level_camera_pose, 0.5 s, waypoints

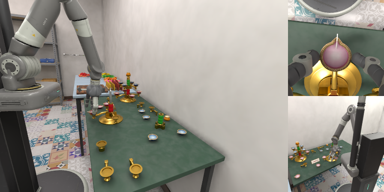R -321 362 862, -11 99 -3, -46 -3 89, 55, tips 0 -40 176, 30 95 176, 0 38 178, -30 95 176. Base. Camera 455, 1 28 96, 100 -5 0
R420590465489599497454497589055t500500500i500500500m500500500r500500500 B500500500

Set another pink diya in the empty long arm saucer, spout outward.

R420590465489599497454497589068t500494500i500524486m500507500r500522487
